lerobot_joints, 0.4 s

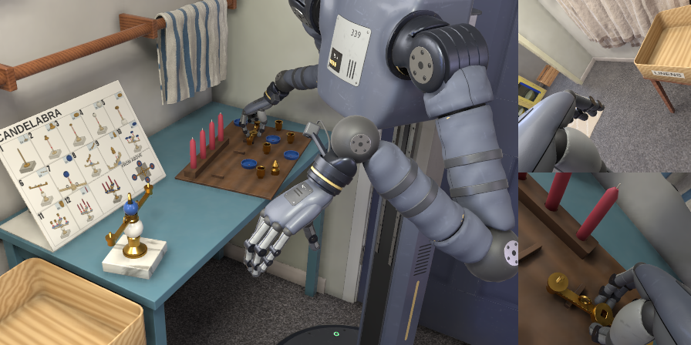R joints -40 24 64 57 88 -46 -67, 12 -700 28, 0 0 -100, 82 -57 0, 22, tips 15 27 124, 23 64 125, 6 65 125, -10 40 58, -21 40 53. L joints -5 35 5 144 29 -98 25, 386 278 312, 0 0 -100, -100 0 0, 96, tips 15 12 123, 21 -106 124, 4 -106 125, -13 -107 122, -28 -104 102. Torso joints 848. Base. Camera 735 935 882, -36 -79 -49, -91 40 3
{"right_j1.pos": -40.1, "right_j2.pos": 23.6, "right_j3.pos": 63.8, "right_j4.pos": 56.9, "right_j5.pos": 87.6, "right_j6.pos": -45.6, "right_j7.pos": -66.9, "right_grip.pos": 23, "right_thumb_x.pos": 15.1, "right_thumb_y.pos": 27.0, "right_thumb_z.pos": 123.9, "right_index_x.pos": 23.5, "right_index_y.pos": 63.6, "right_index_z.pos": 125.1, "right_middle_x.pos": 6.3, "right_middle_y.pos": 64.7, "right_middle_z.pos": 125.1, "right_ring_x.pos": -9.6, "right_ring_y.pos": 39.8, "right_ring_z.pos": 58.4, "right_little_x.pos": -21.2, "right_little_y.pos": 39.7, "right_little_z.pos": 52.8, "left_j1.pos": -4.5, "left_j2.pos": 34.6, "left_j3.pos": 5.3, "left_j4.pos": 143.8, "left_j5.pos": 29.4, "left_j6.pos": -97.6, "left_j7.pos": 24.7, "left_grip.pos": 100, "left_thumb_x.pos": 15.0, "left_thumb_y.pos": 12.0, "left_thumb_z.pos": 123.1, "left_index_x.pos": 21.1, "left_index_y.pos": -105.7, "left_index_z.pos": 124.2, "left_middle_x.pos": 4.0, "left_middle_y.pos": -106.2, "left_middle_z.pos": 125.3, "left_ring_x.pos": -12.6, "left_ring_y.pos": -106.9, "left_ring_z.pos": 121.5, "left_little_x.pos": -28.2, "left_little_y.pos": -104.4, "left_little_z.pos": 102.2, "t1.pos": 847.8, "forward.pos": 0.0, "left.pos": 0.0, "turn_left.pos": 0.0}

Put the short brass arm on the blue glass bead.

{"right_j1.pos": -42.3, "right_j2.pos": 22.8, "right_j3.pos": 64.5, "right_j4.pos": 60.9, "right_j5.pos": 87.5, "right_j6.pos": -46.6, "right_j7.pos": -64.5, "right_grip.pos": 7, "right_thumb_x.pos": 17.2, "right_thumb_y.pos": 50.2, "right_thumb_z.pos": 116.9, "right_index_x.pos": 22.5, "right_index_y.pos": 52.6, "right_index_z.pos": 122.1, "right_middle_x.pos": 5.2, "right_middle_y.pos": 52.7, "right_middle_z.pos": 120.4, "right_ring_x.pos": -9.6, "right_ring_y.pos": 40.8, "right_ring_z.pos": 56.4, "right_little_x.pos": -21.0, "right_little_y.pos": 40.4, "right_little_z.pos": 51.9, "left_j1.pos": -4.6, "left_j2.pos": 34.7, "left_j3.pos": 5.4, "left_j4.pos": 143.8, "left_j5.pos": 29.5, "left_j6.pos": -97.5, "left_j7.pos": 24.6, "left_grip.pos": 100, "left_thumb_x.pos": 15.0, "left_thumb_y.pos": 12.0, "left_thumb_z.pos": 123.1, "left_index_x.pos": 21.1, "left_index_y.pos": -105.7, "left_index_z.pos": 124.2, "left_middle_x.pos": 4.0, "left_middle_y.pos": -106.2, "left_middle_z.pos": 125.3, "left_ring_x.pos": -12.6, "left_ring_y.pos": -106.9, "left_ring_z.pos": 121.5, "left_little_x.pos": -28.2, "left_little_y.pos": -104.4, "left_little_z.pos": 102.2, "t1.pos": 848.0, "forward.pos": 0.0, "left.pos": 0.0, "turn_left.pos": 0.0}
